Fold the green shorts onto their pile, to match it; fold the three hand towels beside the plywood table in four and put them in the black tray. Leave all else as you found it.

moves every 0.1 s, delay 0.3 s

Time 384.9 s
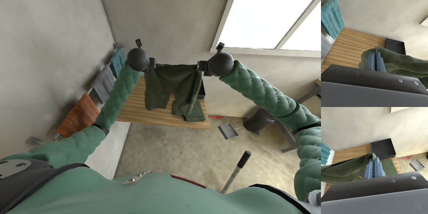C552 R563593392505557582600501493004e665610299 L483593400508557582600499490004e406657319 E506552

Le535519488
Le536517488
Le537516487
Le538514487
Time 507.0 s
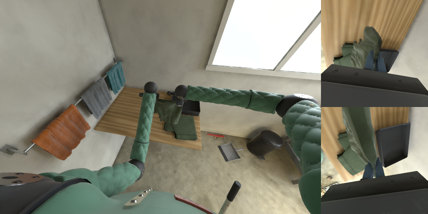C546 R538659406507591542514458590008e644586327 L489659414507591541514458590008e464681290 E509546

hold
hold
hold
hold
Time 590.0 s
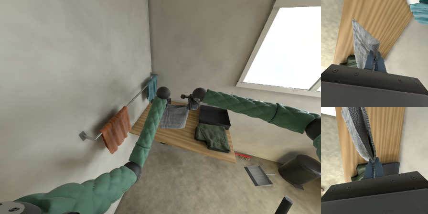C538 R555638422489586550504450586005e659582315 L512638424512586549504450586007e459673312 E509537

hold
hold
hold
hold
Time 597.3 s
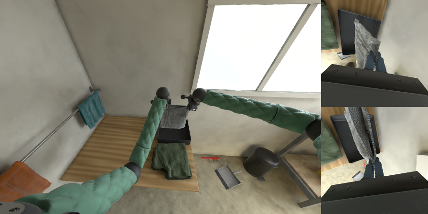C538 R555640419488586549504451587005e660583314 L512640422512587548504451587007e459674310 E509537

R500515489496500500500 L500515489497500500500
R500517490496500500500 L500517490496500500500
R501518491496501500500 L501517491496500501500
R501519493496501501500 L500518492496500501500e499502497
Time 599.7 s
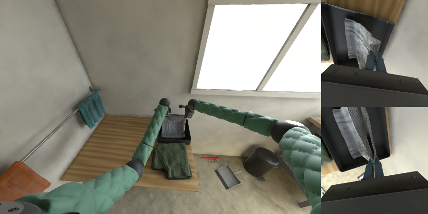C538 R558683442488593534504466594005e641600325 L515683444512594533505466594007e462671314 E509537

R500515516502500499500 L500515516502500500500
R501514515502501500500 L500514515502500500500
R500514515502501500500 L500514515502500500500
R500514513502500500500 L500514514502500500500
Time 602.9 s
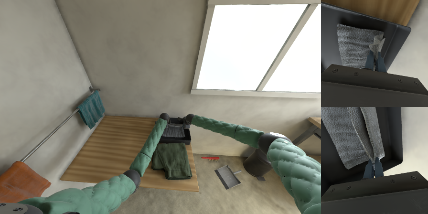C538 R558714440488589544504456590005e635616322 L516715442512589543504456590007e458678302 E509537

R498515484493500500500 L498516484493500500500
R498513487493500500500 L498513487493500501500
R499511488493500500500 L498510489494500501500
R498508490494500501500 L498508491494500500500
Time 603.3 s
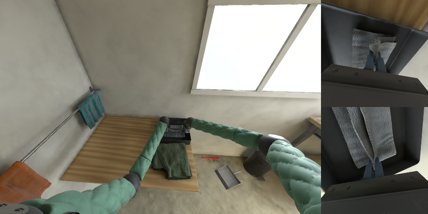C538 R558723432488593535505465594005e635619320 L515724434513593533504466594007e459681298 E509537

R498505492495500501500 L498506493495500500500
R499502495 L499502496
R499500498498500499500
hold
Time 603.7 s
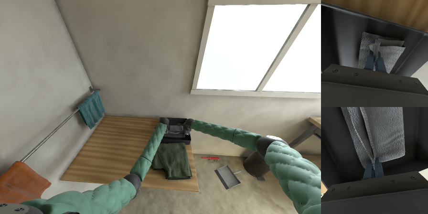C538 R558728428487595528505472596005e634621320 L515728430512596527504473596007e460681298 E509537

hold
hold
hold
R500498499
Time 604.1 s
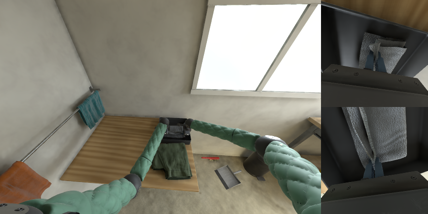C538 R558728428488596526505474597005e633621321 L515728430512596525504474596007e460681298 E509537

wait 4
R499498499500500500510
hold
R499499498500500500507 L500499499500500500505
L499499498
R499498497500500500505 L499498497500500500508
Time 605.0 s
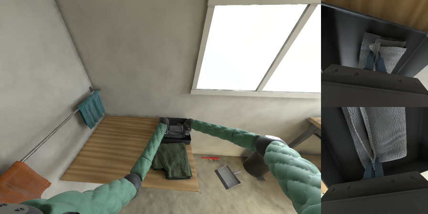C538 R558728428487596527505474596005e633621321 L515728430512596525504474596007e460681298 E509537

R499497496 L499498496
R499498493499500500506 L499498494499500500504
R498498489 L498499489e498499503
R498498485499500500503 L498498485499500500503
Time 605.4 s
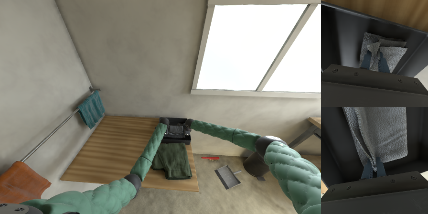C538 R558728428487596526505474596018e633621320 L515728429512596525504474596020e460681297 E509537

R498498481498500500500 L497498481498500500500
R499496480 L498496480
R498493482500500500500e505498498 L498494483
R498486486503500499507 L498487486502500500507
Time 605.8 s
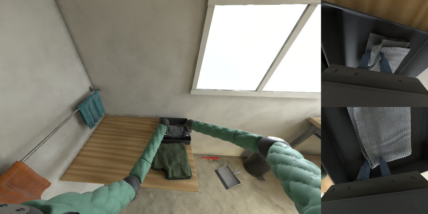C538 R558728423487596525505475597027e637621318 L515728425511596524504475597027e458683293 E509537

R499475491506500499500 L498475492506500499500
R498466494508500499505 L499466495509500499505
R498464496510500499500 L499464496511500499500e494502494
R498463496512500500505 L499462497512500499505e492502495
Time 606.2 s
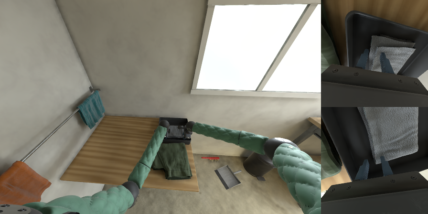C538 R558724416488595527505473596034e643618315 L514724418512596525504474596034e457686288 E509537

R499462497513500500500 L499462497512500499500
R499463497511500499503 L499464497511500500503
R499464497510500499500 L499464498511500500500
R499467498509500499503 L498467498509500499503e496501500
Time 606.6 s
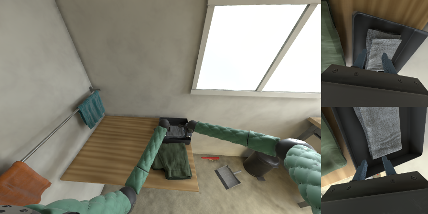C538 R557711415488591540505461592044e649615312 L514711417513591539504461592044e454687284 E509537

R498470498508500499500 L498470497508500499500e496500502
R498477498506500500500 L498478498506500500500
R499489498 L499490499
hold
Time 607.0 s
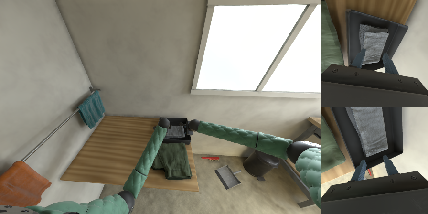C538 R557694415489583554504446584050e656611307 L514694417513584553504446584050e451689280 E509537

hold
hold
L499498499
R498498499
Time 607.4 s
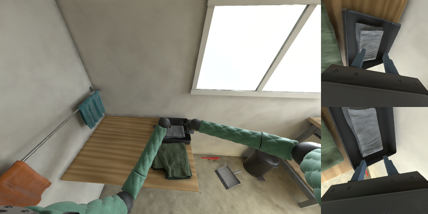C538 R557691414489581557504443582050e657611306 L514691417513582556504443582050e451689280 E509537

hold
hold
hold
R498498499499500502500 L498498498500501502500
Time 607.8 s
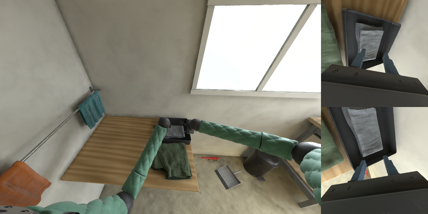C538 R557691414489581557504443582050e657611306 L514691416513582556504443582050e451689280 E509537

R496496499498501504500 L496496496499502506500
R496495499497502506500 L495495495499503508500
R495495499496502507500 L496495495498504508500
R496494499496502507500 L495495494498504509500
R495493499495503508500 L494494494498504510500
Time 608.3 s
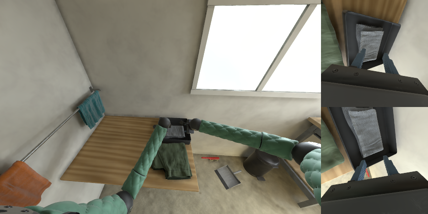C538 R556690414486582556507445583050e657611305 L513690416509583555509444582050e450689282 E509537

R495494498495503508500e499496504 L494494494498504511500
R495494499495503509500 L495493494498504511500
R495493499495503509500 L494493493498504512500
R495493499494503509500 L493493493498504512500e492493518
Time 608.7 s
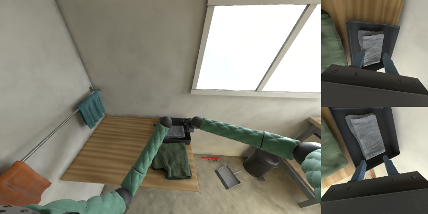C538 R555688414480583551515451586050e658610305 L512689414502585553519448583050e448688284 E509537

R495492499494503510500 L493492493498505513500
R494491499494503511500 L493492493497505514500
R493491498494503511500 L493492492497505514500
R494491498493503511500 L493491492497506515500
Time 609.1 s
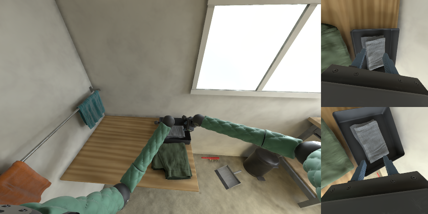C538 R553686414471584546525461588050e659609305 L510686411490586551533455583050e444686289 E509537

R494491499493504512500 L493492492497506515500
R493491500493504512500 L492491492497506515500
R492491499493504512500 L492490492497506516500
R492489499493504513500 L492490492497506516500e491488521
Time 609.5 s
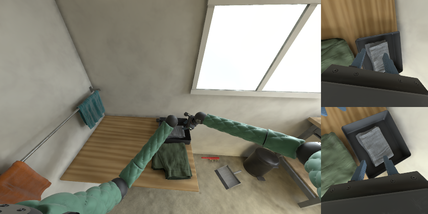C538 R551683414459583539535474590050e660609304 L508683408476584548548467581050e441683295 E509537

R493490498493504513500 L492489492497506517500
R493489499493504513500 L491489491497506517500
R493489499492504513500 L492489491497506517500e499493513
R493488499492504514500 L492489492497506517500e516504494
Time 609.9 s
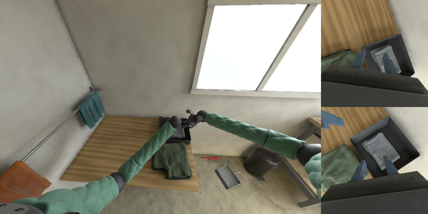C538 R549679414445577533544494589050e660611302 L504679405460578547563486577050e434679303 E509537

R493489499493504514500 L493489492497506517500e527511482
R493488500493505514500 L493489490497507517500e525511481
R493488500492505514500 L493488491497507518500e518508486
R492488500492504514500 L492488492497506518500e512504491
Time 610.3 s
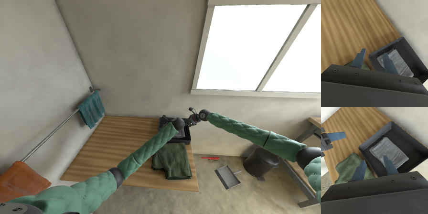C538 R547676414434570528549511587050e660614300 L502676402447570548570504571050e435679304 E509537

R492489500492504514500 L492488492497506518500e506502495
R493488501492504513500 L492489492497507518500e502502496
R493488500492504513500 L492488492497507518500e503504493
R493487500493505514500 L493487492497507518500e507505489
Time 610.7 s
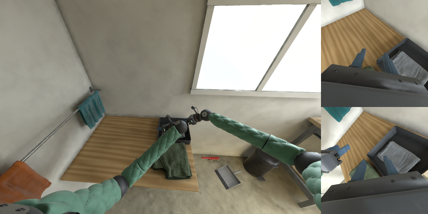C538 R543671415421557525550534580050e658621298 L499671398434555551573529563050e441683296 E509537

R494488500493505514500 L494488492497506518500e509506485
R494487500492504514500 L494488491497506518500e508507482
R494488500492504514500 L495488492498507517500e504506485
R494489501492505514500 L495488493498507517500e500505487
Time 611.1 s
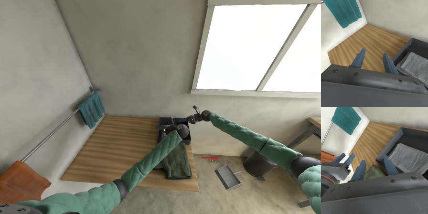C538 R541666415413543525546553571050e656627295 L496666395427540556568551553050e442686289 E509537

R494488501493505513500 L494488493497506517500e499504488
R494488501493504513500 L494488493497506517500e498504487
R494488501493504513500 L495489493498506517500e497505486
R495489501493504513500 L495489493498506517500e497505485
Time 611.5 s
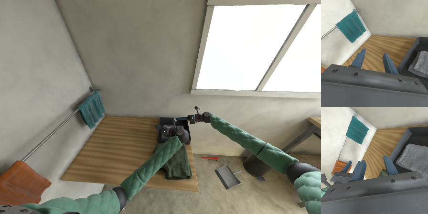C538 R539662416408530526539568562050e654632293 L495662393425525561559567545050e442688284 E509537

R496488501493504512500 L496488493497506516500e498504484
R496489501493504512500 L496489492497506516500e497504484
R495489501493504512500 L496490493498506515500e489502493
R495490501493504512500 L496491493498506515500
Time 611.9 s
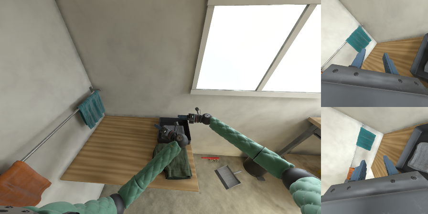C538 R538658417405515529529580552050e651638290 L493657390426509567544582537050e440690277 E509537

R496489501494504511500e483520495 L496489495498505514500
R496491501494503511500e479526492 L496491494498505514500
R496491501494503511500e476527492 L497491494498505513500
R496490501494503510500e475526492 L497491494498505513500
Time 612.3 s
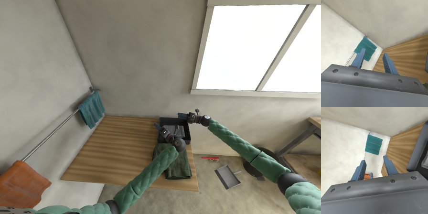C537 R536653418406500534515590540050e646646287 L492653387433495574525592529050e432691272 E509537

R497490500495503509500 L498491495498505512500
R497492500495503509500e479520494 L497492494498505512500
R497492501496503509500e477521494 L497492495498504511500
R497492501496503509500e479518496 L497493495498504511500
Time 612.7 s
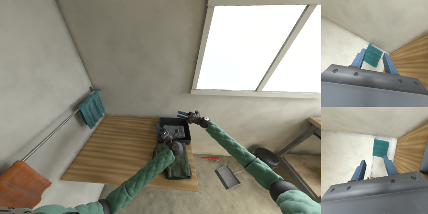C537 R536650418408490538502595531050e639656282 L491650385440485579508597524050e423690272 E509537

R497493501496503508500e485512498 L498494496499504509500
R497493500496503507500e488509499 L498494496499503508500
R498493500496502506500e486510499 L498495496499503508500
R498494500497502505500e484510499 L498495496499503507500
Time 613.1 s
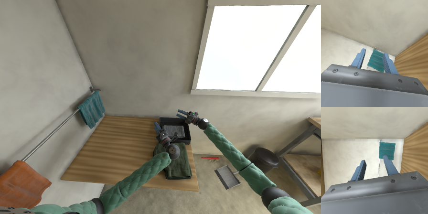C537 R535647419411482543492596525050e633662279 L491647384447479583495598521050e416689272 E509537

L499496497499502504500
R499498499 L499498498500500502500
R500498499500500501500 L499499499
hold
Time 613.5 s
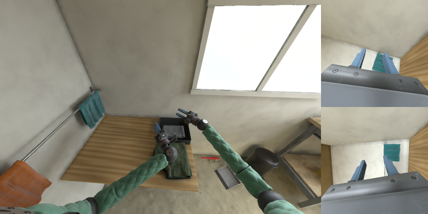C537 R535645420415477547484597520050e629666277 L491645382454475585485597520050e410687273 E509537

R498499499500500500500
R498498499
B497502506
R499498499 B492505515
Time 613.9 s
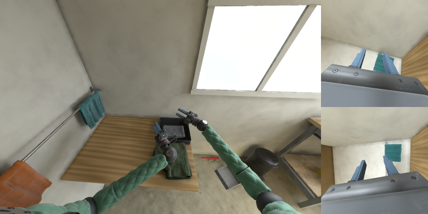C537 R535645420415475547483597520050e628667276 L491645382455475585483597520050e409687273 E509537

B486508527
B480511537
B473514548
B469516556
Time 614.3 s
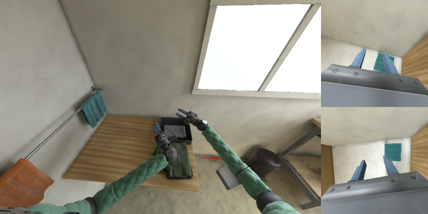C538 R534646419415476547483597520050e626666276 L490645382455475585483597520050e406687270 E509537

B464518565
B461520571
B459521575
B457522579
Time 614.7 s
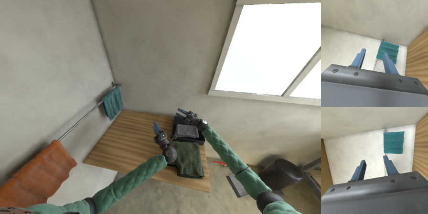C538 R534645419415476547483597520050e625666277 L490645381454475585483597520050e406687267 E509537

B455523582
B456522580
B456522579
B458521576
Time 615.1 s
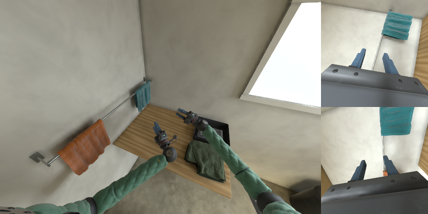C538 R535645419415476547483597520050e625667277 L491645382455475585483597520050e406687267 E509537

B461520570
B465518564
B469516556
B475513545
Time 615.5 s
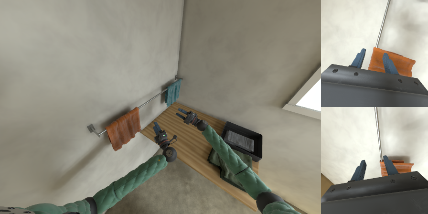C537 R535645419415476547483597520050e629667276 L491645382455475585483597520050e410687273 E509537

B481510536
B486507526
B492504513
hold
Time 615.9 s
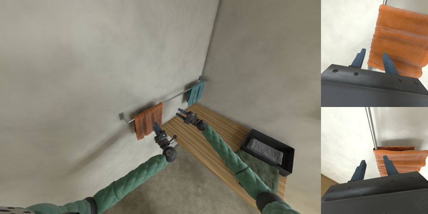C537 R535645420415476547483597520050e628667278 L491645383455475585483597520050e410687272 E509537

hold
hold
hold
hold
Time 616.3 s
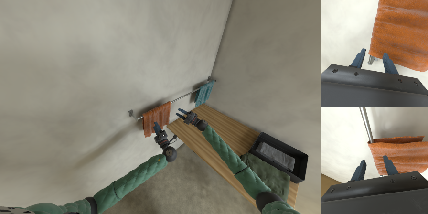C537 R535645421415476547483597520050e629667277 L491645383455475585483597520050e410687274 E509537

hold
hold
hold
hold
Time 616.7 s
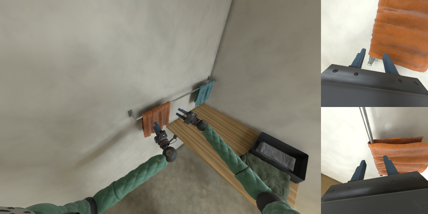C537 R535645420415476547483597520050e628667276 L491645382455475585483597520050e409687273 E509537

R494498501501500501500 L495496501499500499500
R489497503502500502500 L490493503498500498500
R484497506504500503500 L485492505497500497500
R483496508504500503500 L483491506496500496500
